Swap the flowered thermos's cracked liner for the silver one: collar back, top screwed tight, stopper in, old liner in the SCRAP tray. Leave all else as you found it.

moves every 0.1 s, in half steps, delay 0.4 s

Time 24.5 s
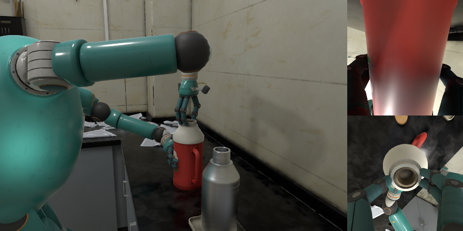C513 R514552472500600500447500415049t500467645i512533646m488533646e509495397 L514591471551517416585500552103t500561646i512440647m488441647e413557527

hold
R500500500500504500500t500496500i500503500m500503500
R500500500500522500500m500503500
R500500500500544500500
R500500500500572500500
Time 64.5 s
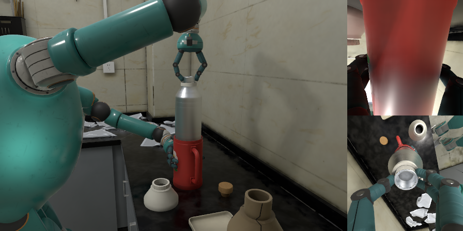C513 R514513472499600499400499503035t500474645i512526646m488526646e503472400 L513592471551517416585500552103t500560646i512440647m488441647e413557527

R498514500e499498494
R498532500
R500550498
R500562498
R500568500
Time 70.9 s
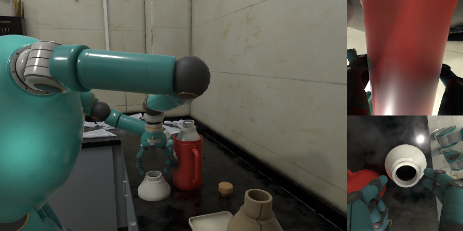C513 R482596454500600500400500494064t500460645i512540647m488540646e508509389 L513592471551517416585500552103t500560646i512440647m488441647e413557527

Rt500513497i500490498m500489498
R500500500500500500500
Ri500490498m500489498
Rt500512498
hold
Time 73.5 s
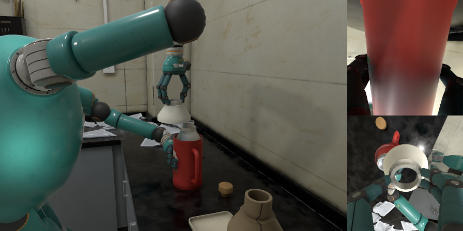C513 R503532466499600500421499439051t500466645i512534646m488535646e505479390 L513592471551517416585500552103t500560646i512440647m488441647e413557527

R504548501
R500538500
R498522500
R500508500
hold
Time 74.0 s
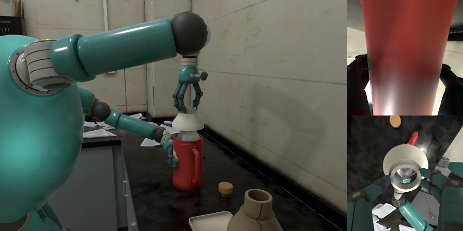C513 R514543472500600500426500432051t500466645i512534646m488535646e507486397 L513592471551517416585500552103t500560646i512440647m488441647e413557527

hold
R500500500500498500500t500516496i500488498m500487498
R500502500500490500500t500527491i500480495m500478495
R500506502500480500500t500534487i500473493m500472493
R500510502500476500500t500534487e501500504
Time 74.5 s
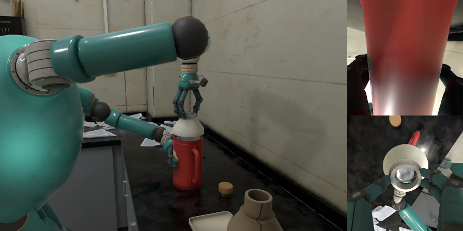C513 R514546472500600500426500433051t500466645i512534646m488535646e507487397 L513592471551517416585500552103t500560646i512440647m488441647e413557527

R500510502500476500500t500534486i500473492m500472492e501500504
R500508500500476500500i500473493m500472492e500504502
R500510498500476500500t500534487e500506500
R498510498500476500500e500504500
R498510498500476500500
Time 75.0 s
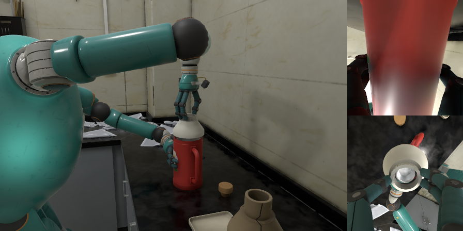C513 R514548472500600500439500421049t500467645i512533646m488534646e508488398 L513592471551517416585500552103t500560646i512440647m488441647e413557527

R498510498500476500500
R498510498500478500500
R498510500500486500500
R500510500
hold
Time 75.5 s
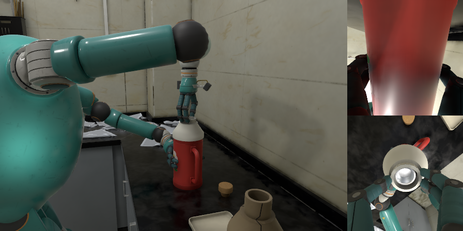C513 R513551472500600499459500409049t500468645i512534646m488534646e508489397 L513592471551517416585500552103t500560646i512440647m488441647e413557527

R500500500 L500500500
hold
hold
R500500498
hold
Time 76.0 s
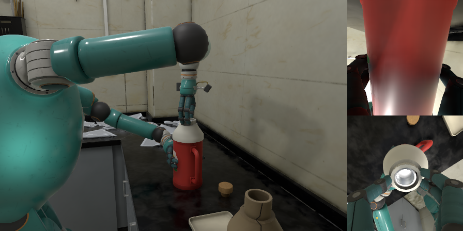C513 R513552472500600499464499407049t500468645i512534646m488534646e508490398 L513592471551517416585500552103t500560646i512440647m488441647e413557527

hold
R502500498500524500500
R502500498500550500500
R502500498500576500500
R502502498500596500500
R502502498498606500500e498490500
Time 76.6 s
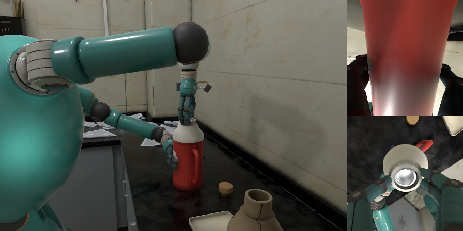C513 R513552472500600499464499407049t500468645i512534646m488534646e508490398 L513592471551517416585500552103t500560646i512440647m488441647e413557527

R502502498498608500500
R500502498498608500500
R500502498498608500500
R500502498498608500500e498490498
R500502498498608498500
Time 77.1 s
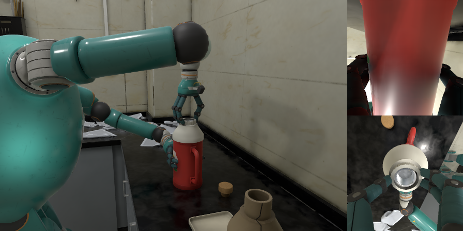C513 R514552472499600499406499465049t500468645i512534646m488534646e508489397 L513592471551517416585500552103t500560646i512440647m488441647e413557527

R500502500498608498500
R500502500500608500500e500492498
R500502500500608500500
R500502500498608500500
R500502500498608500500e498490502
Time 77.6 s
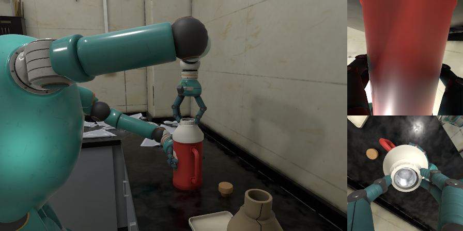C513 R514552471499600500421500561049t500468645i512534646m488534646e507487397 L513592471551517416585500552103t500560646i512440647m488441647e413557526

R500502500498608498500
R500502500496608499500
R500502500496608501500
R502502500498608500500e497490505
R502502500498608500500
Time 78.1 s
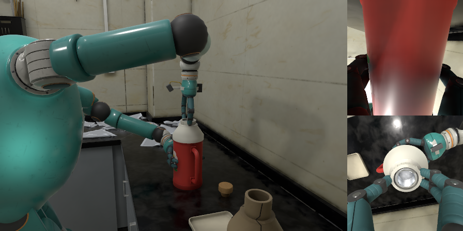C513 R513552471499600501501499600049t500468645i512534646m488534646e507485396 L513592471551517416585500552103t500560646i512440647m488441647e413557527

R500502500496608501500
R500502502496608503500e499490508
R500502502498608502500
R502502500498608500500
R502502500498608500500
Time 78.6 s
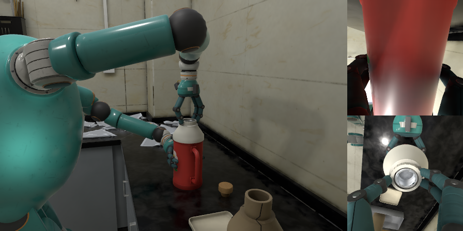C513 R513552471500600501590499543049t500468645i512534646m488534646e506483397 L514591471551517416585500552103t500560646i512440647m488441647e413556526

R502504500498608502500e497490505
R500504500498608502500
R502504500498600502500
R502502500500562502500
R500502498500522500500
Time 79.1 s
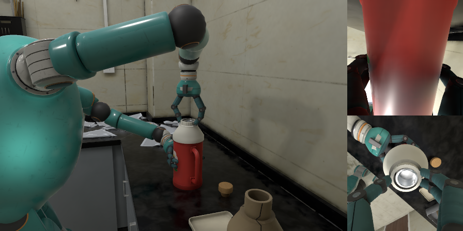C513 R513552472501600500589499454049t500467645i512533646m488534646e506481398 L513591471551517416585500552103t500560646i512440647m488441647e413557527

R500502498500504500500
hold
R500500500500500500500 Li500531500m500528500
hold
hold
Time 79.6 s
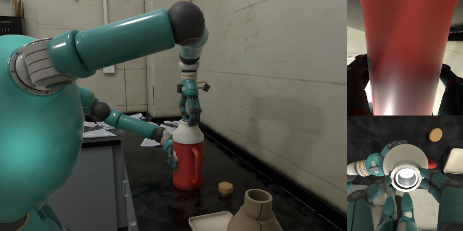C513 R513552472500600500540500408049t500467645i512533646m488534646e506479399 L513591471551517416585500552103t500560646i512440647m488441647e413557527

hold
R500500500500500500500
hold
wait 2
Rt500532488i500474493m500473493
Rt500516496i500487498m500487498
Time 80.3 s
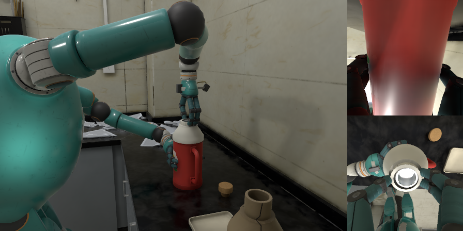C513 R513552472500600499539499408049t500467645i512533646m488534646e506479399 L513592471551517416585500552103t500560646i512440647m488441647e413557527

Rt500499500i500500501m500500501
Rt500498500i500502500m500502500
Rt500498500i500503500m500503500
Rt500499500
Rm500501500
R500502500502484502500t500498500i500503500m500502500
R500502498502462502500t500497500
R502502498502436502500t500498500
R500502500502410500500
R500500500502394500500t500499500e502506500
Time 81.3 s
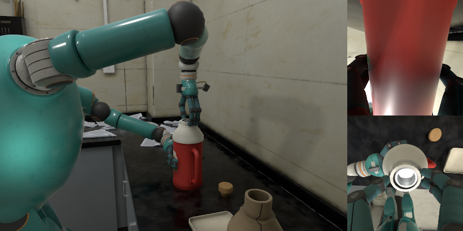C513 R513552472500600499539499408056t500463645i512536647m488537647e505479399 L513592471551517416585500552103t500560646i512440647m488441647e413557527

R500500498500390500500
R500500498502390500500m500501500
R500500500502390500500
R500500500502390500500e500504500
R500500500500390500500
